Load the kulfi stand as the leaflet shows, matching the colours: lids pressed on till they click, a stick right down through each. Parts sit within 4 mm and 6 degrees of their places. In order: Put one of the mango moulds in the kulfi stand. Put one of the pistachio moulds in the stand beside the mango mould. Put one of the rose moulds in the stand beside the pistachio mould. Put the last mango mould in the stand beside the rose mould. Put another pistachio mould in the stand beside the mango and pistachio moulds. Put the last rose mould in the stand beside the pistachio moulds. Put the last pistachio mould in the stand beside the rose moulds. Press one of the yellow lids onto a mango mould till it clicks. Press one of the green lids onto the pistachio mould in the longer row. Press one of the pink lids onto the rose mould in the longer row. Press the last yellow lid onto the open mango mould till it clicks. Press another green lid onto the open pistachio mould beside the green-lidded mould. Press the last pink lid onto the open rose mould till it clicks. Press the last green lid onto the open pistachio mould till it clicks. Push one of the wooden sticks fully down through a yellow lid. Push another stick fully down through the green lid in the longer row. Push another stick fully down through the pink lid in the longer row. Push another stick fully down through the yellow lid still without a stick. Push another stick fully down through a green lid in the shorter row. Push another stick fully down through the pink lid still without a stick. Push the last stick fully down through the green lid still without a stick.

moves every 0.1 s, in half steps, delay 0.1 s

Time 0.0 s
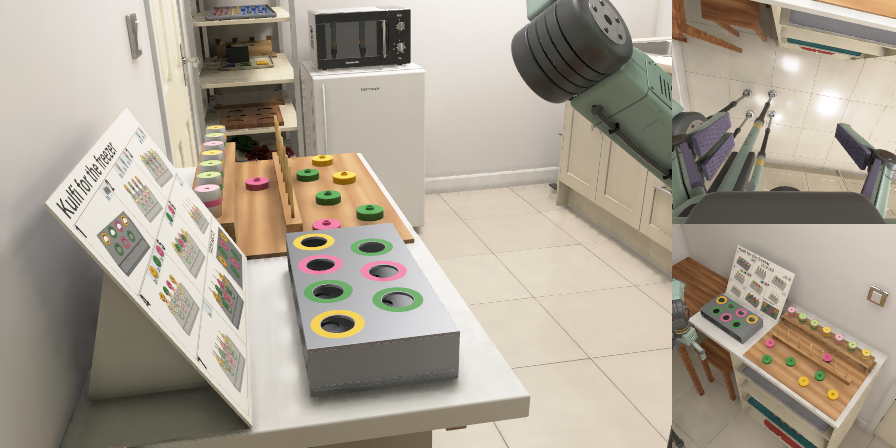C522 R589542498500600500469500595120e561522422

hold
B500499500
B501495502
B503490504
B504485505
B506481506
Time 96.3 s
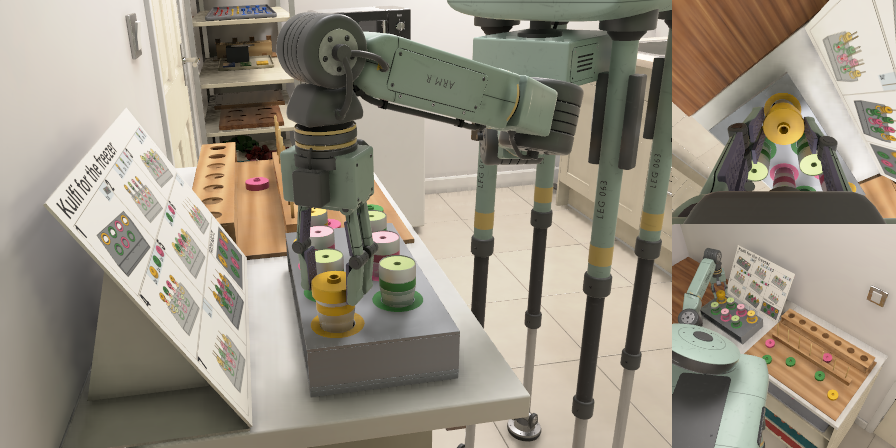C522 R496579406500600499411500545050e565548455

R500528500
R499528499
R499522499
R499508499
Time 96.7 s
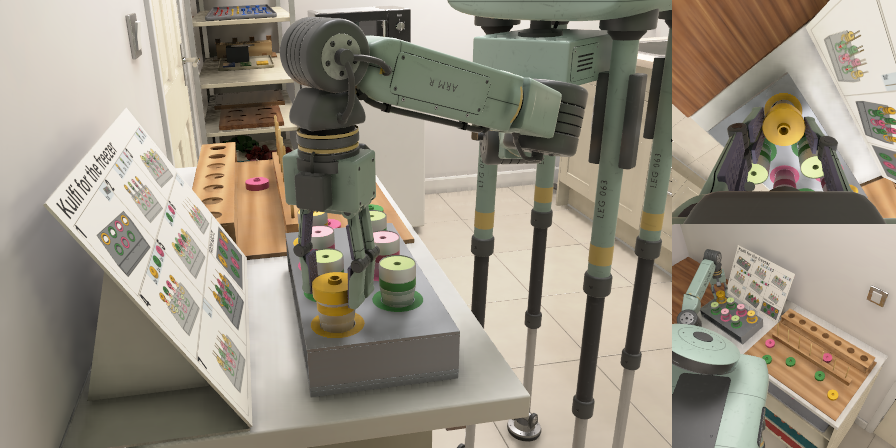C522 R496580406500600499411500545050e566549455

R499498499
R497490500
R499484501
R500486500
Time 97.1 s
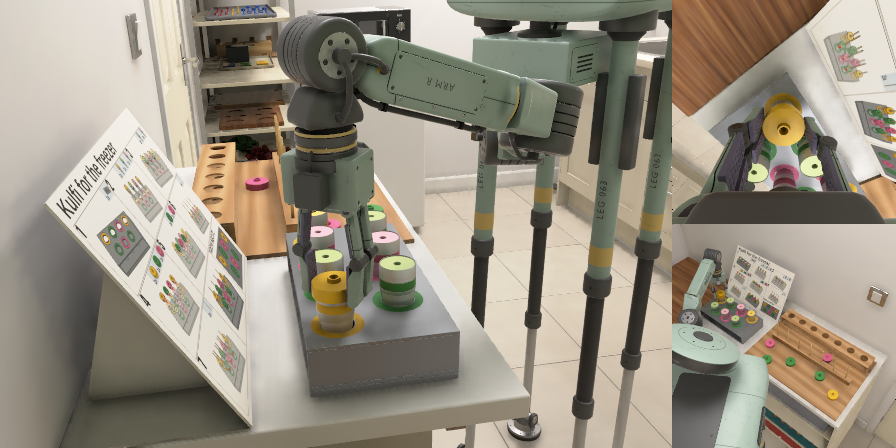C522 R495579406500600500411500545049e565548455

hold
R500498500
hold
hold
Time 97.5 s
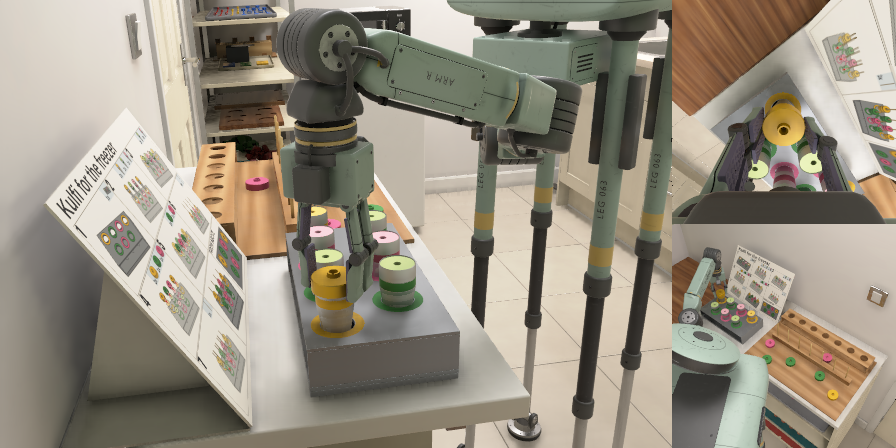C522 R495578406500600500411500545049e565547455

hold
R500508500
R500514500
R501512499
R500504500500500500513
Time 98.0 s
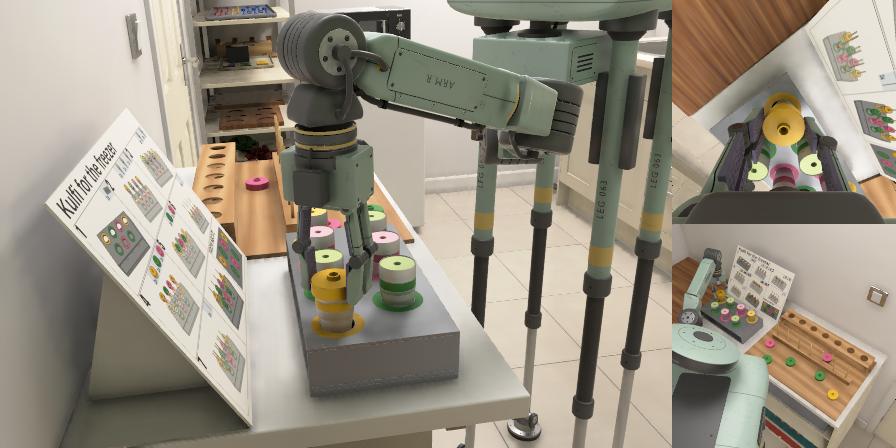C522 R495579406500600500411500545049e565548455

hold
R500500500
hold
hold
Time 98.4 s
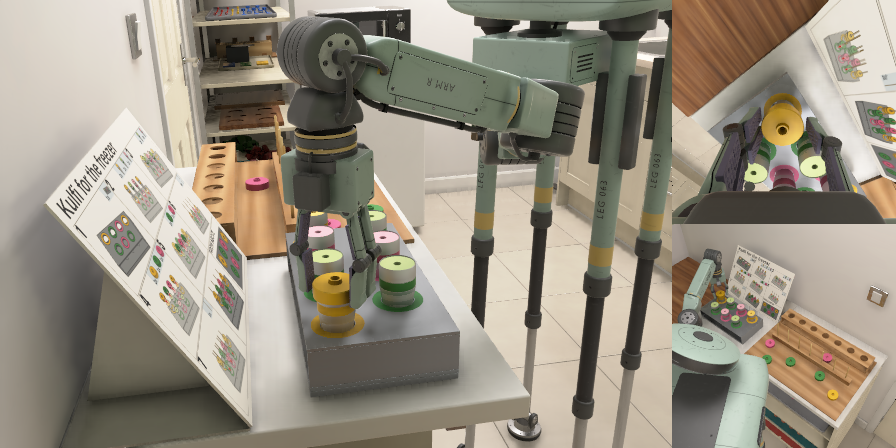C522 R495580406500600500411500545061e566548455

hold
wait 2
R500486500
R500470503
R500466508
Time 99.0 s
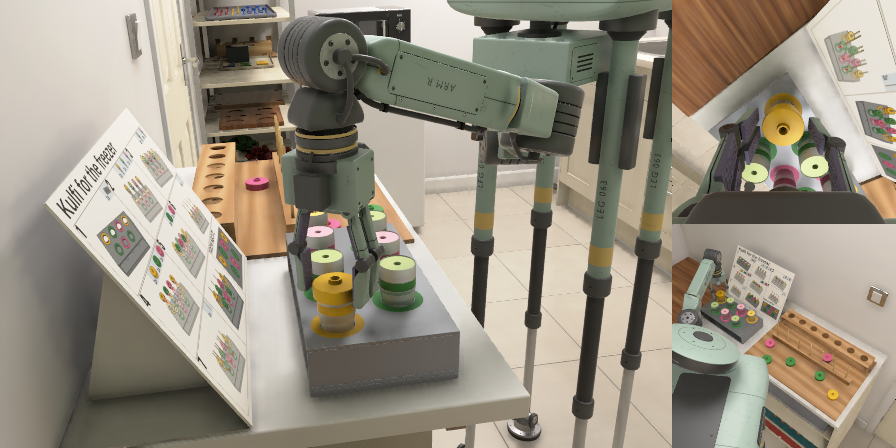C522 R496579406500600500411500545063e565548455

R502474517500502500500
R504484540
R509488563500502500500
R512490587
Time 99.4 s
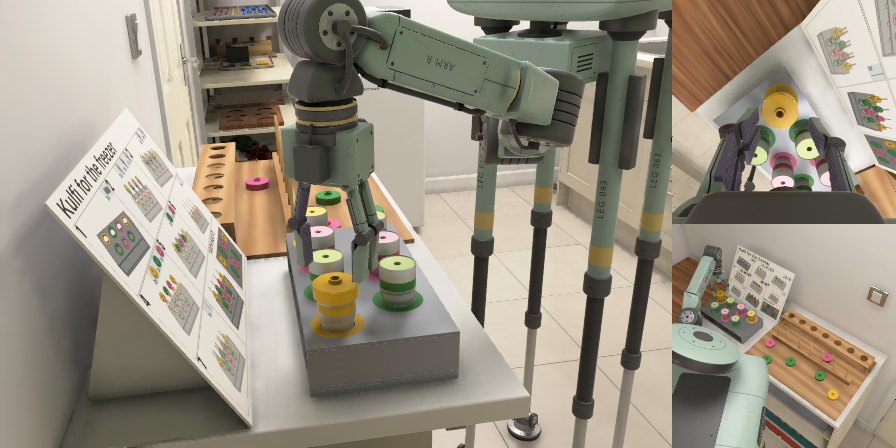C522 R496573410500600500411500546063e567545456

R513492600e562484502
R513496608503502500500e561472509
R516498608e549476509
R516500611503502500500
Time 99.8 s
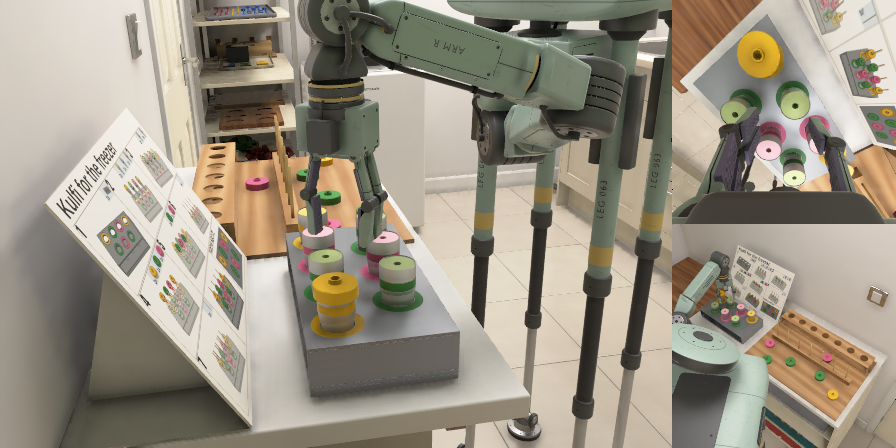C522 R499572430500600499412500547063e580542456

R515500607
R514502609503502500500
R514502609
R514500609503502497500
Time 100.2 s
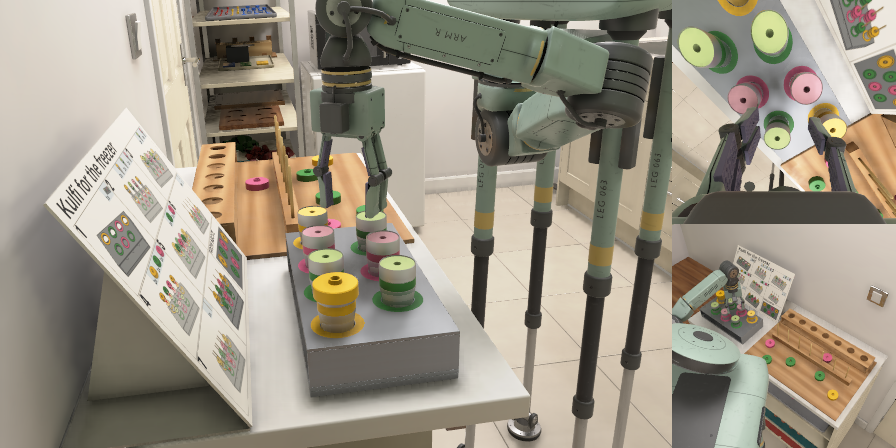C522 R502572454499600499412500548063e588539457

R514500609503502497500e503496503
R512502609503502500500e499498501
R513504608503502500500
R513504608
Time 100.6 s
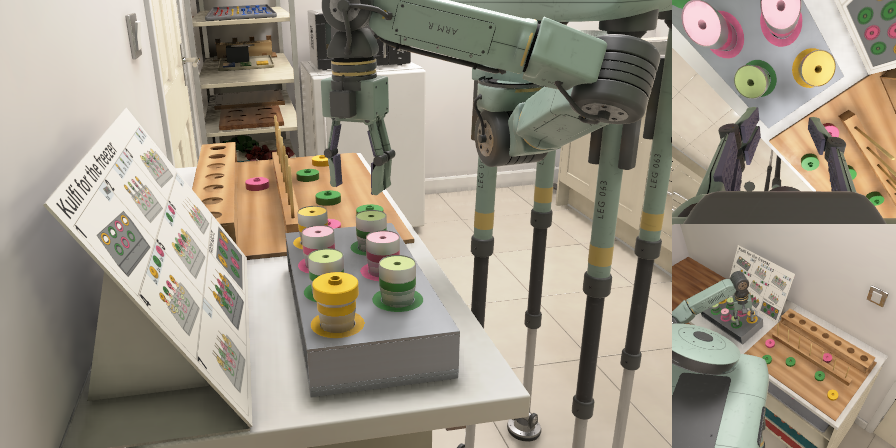C522 R505572477500600499413500549063e589537459

R514506609503502500500
R513508611
R513510608501504499500e466486504
R513516605e446504495
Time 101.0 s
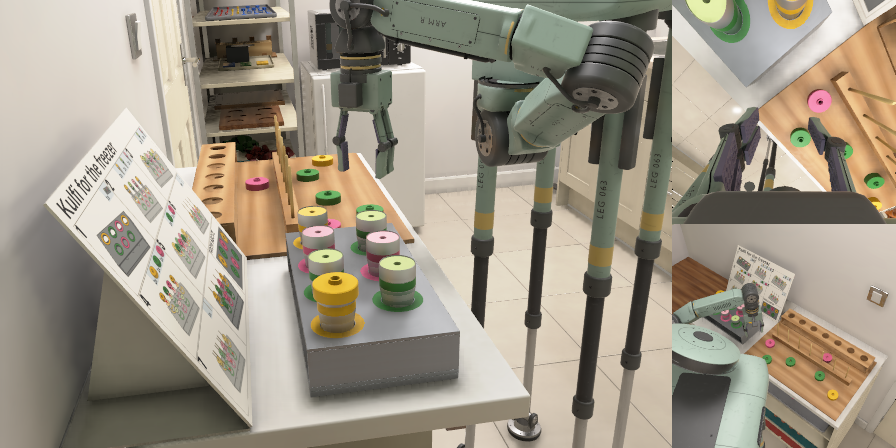C522 R508574500500600499413500550063e587533460

R512520595503502500500e441514492
R509528577503502500500e452508495
R505536555e456520491
R503548530503502500500e461542484
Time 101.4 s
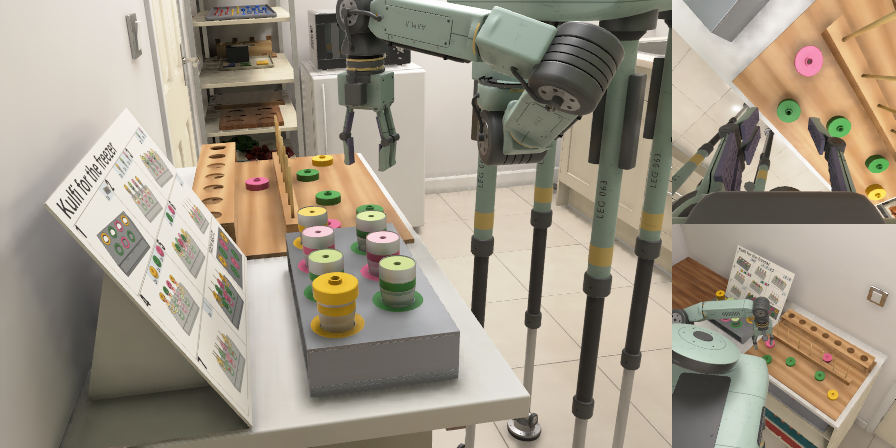C522 R511578519500600499414500552063e576534460

R501556510e478544482
R501550501
R500540500
R500526500
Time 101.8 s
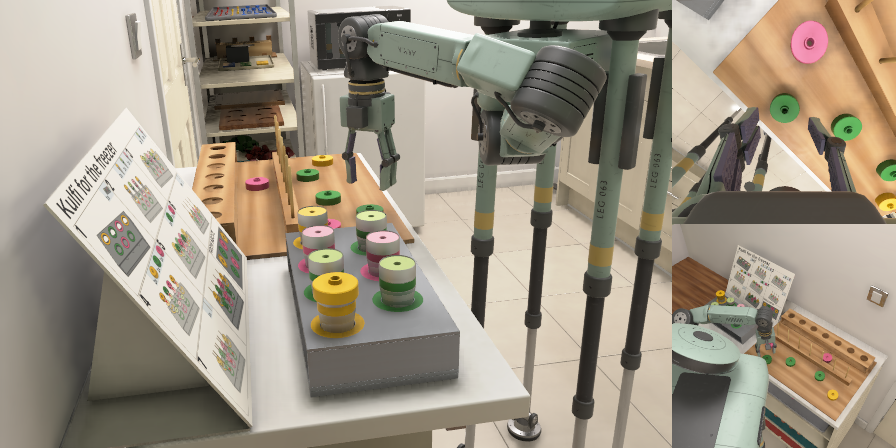C522 R511589523500600500415500552063e571541457

R500514500
hold
hold
hold
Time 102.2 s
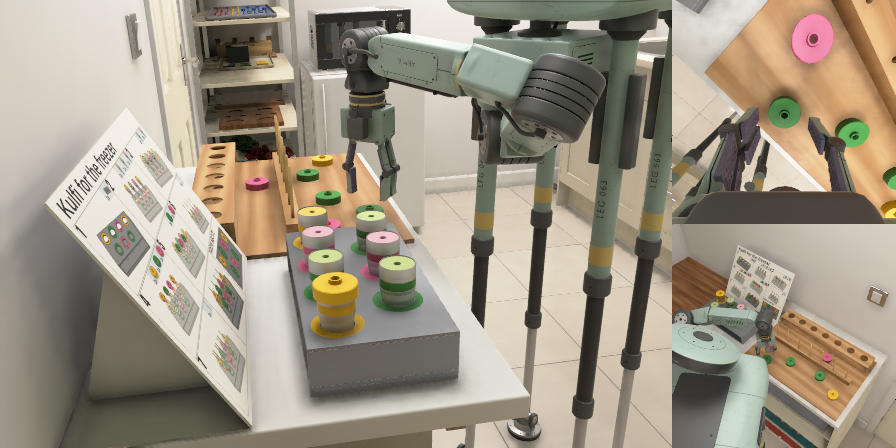C522 R511592523500600500415500552063e571543456

R499512499
R497526500
R497536500
R500538500
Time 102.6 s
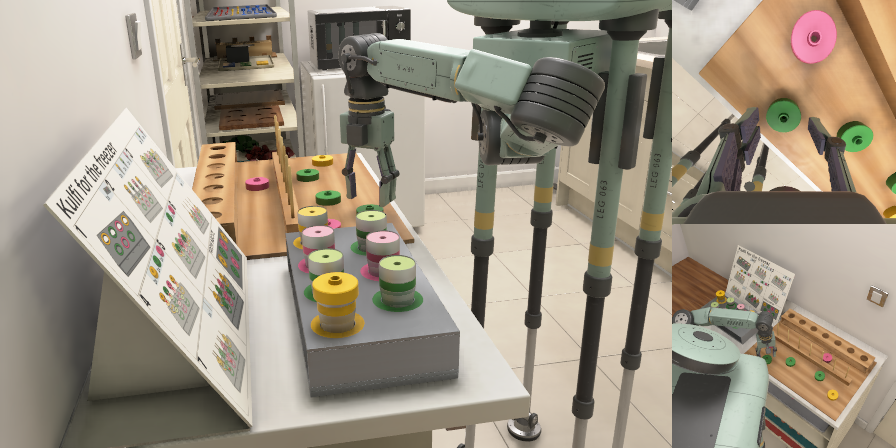C522 R511596523500600500415500552063e570544456

R500530500
R500522500499502501477
R500512500
R500506500500500500500
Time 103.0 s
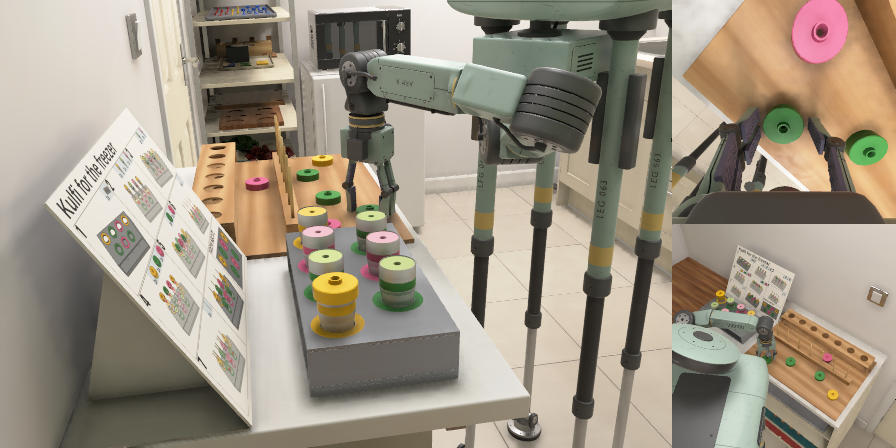C522 R511602523500600500415500553060e570546455

hold
hold
hold
hold
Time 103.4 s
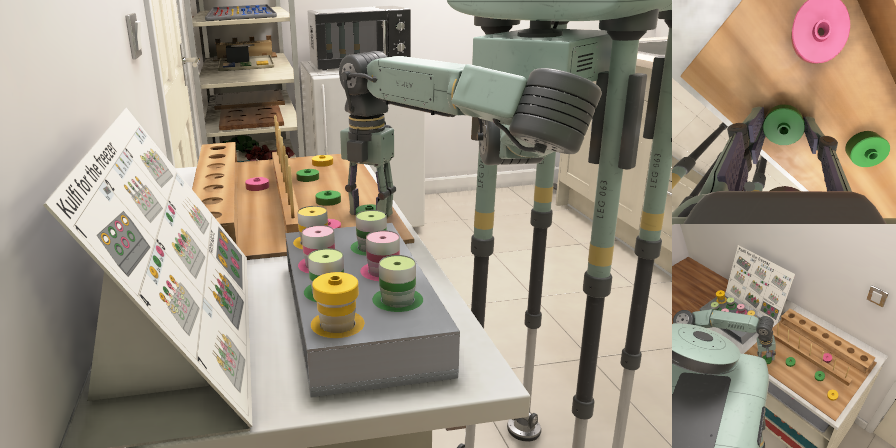C522 R511603523500600500415500553050e570546455

R500482500
R500462500
R500442500
R500432497
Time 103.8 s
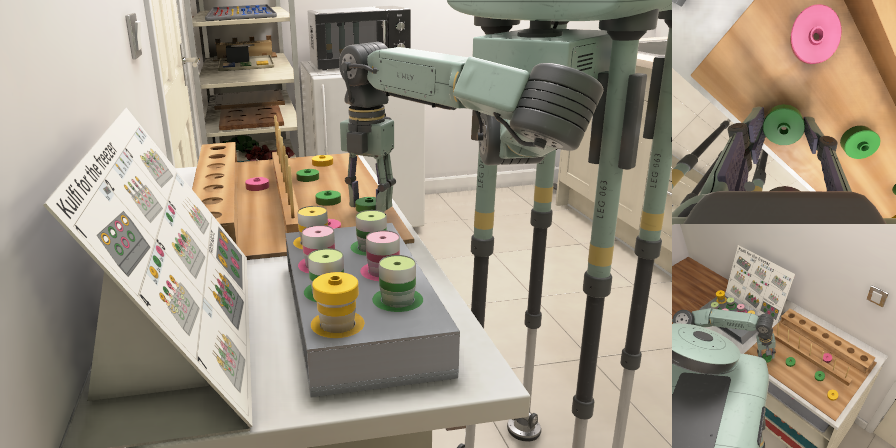C522 R511597523500600500415500553050e570545455

R497434476
R492442453
R486452426
R482458405
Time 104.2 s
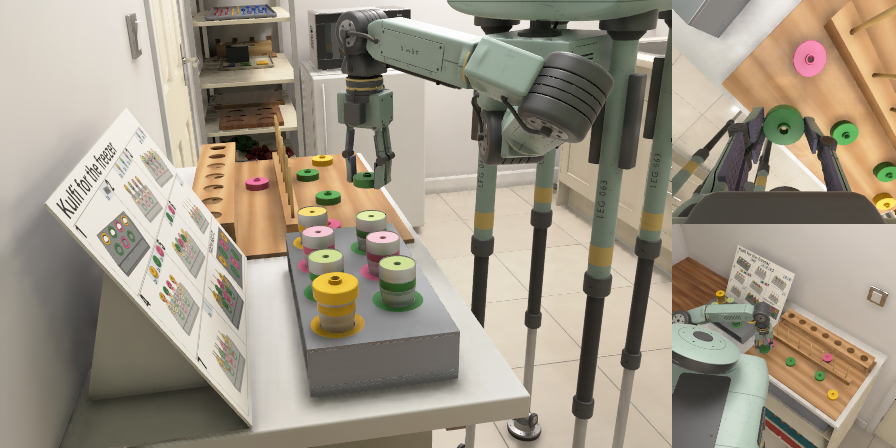C522 R509583516499600500415499553050e573542456

R481466395e535508497
R481474392e545484507
R481478389e539484507
R480480390e520500501
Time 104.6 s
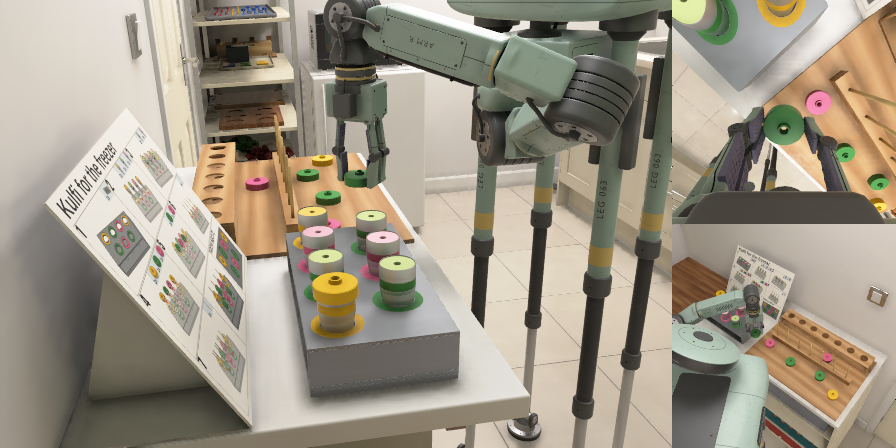C522 R505576494500600501415500553050e581543455

R477484387e515490505
R478486389e514478509
R480484390e503486506
R479486386e489498500
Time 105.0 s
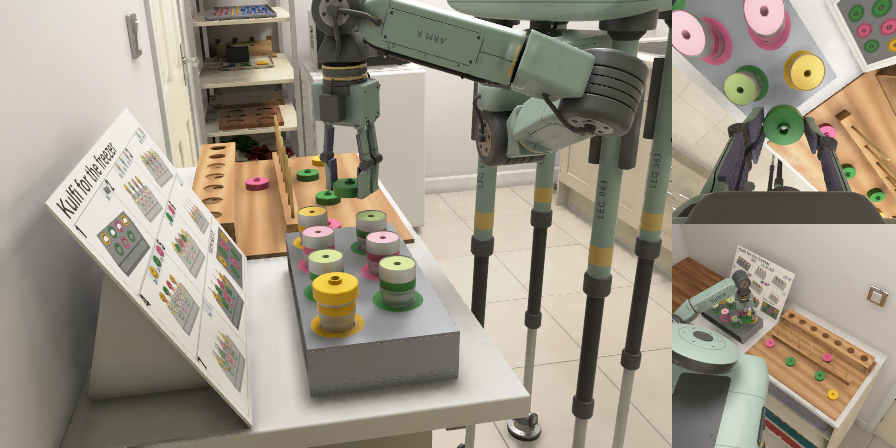C522 R501573471500600501415500553050e585541456

R478488389
R480488390
R480488390
R481490395
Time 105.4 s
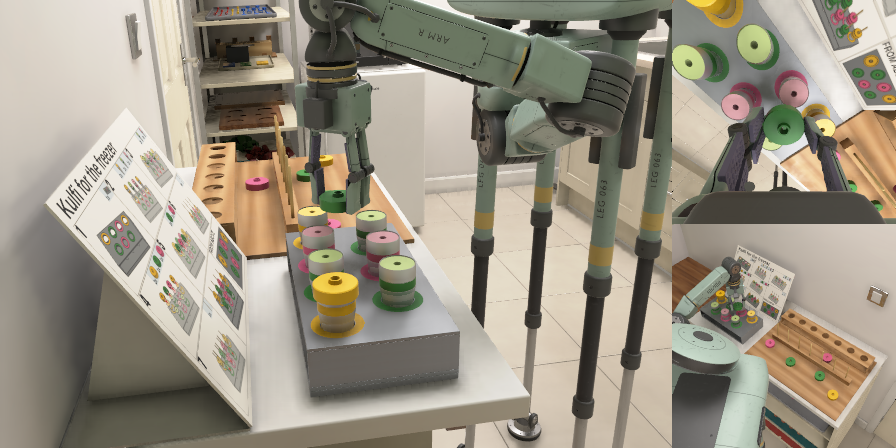C522 R497569447500600501415499553050e581542456

R482492407
R484496424
R489498444
R493504463
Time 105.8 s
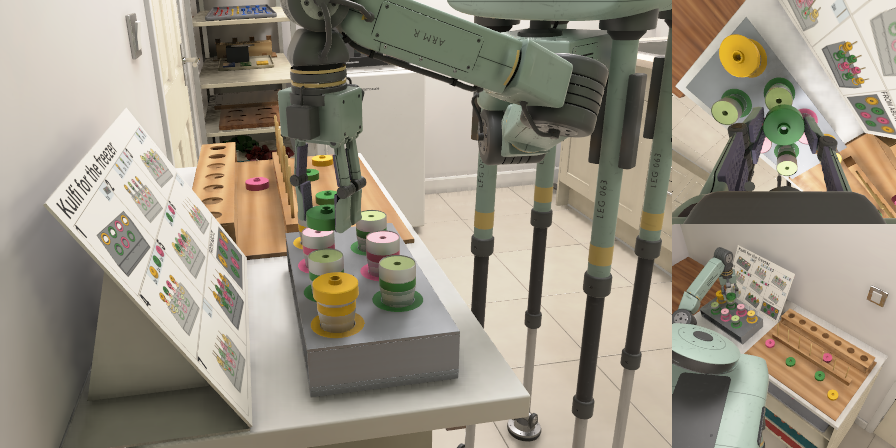C522 R493568429500600501415499553050e573542456

R495516480
R497526494
R500524500
R500514500
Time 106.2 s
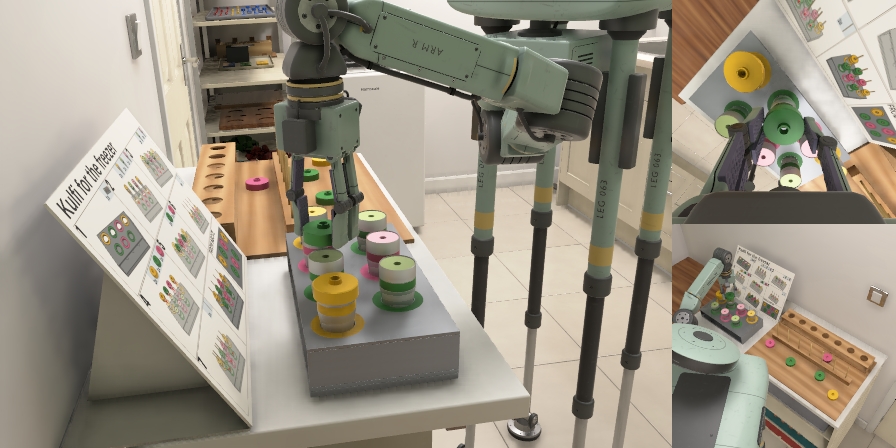C522 R493571426500600500415500553050e571543456

hold
hold
hold
hold
R500512500
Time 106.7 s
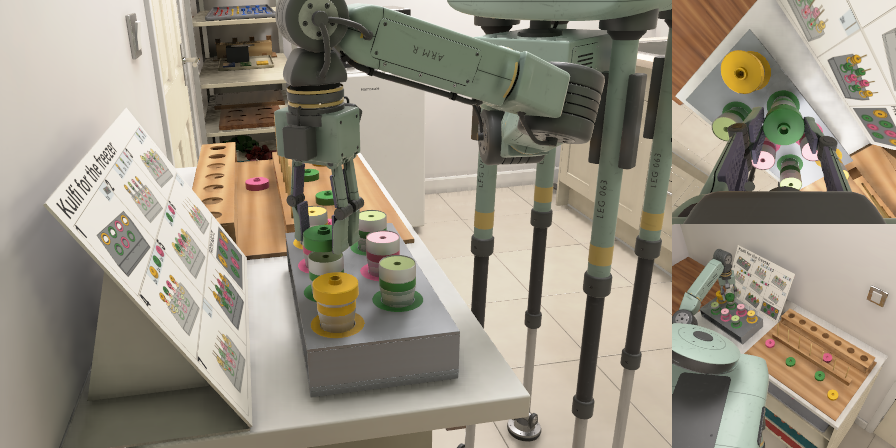C522 R493573426500600500415500553050e572544455

R503524500
R503528500
R500526500
R500524500
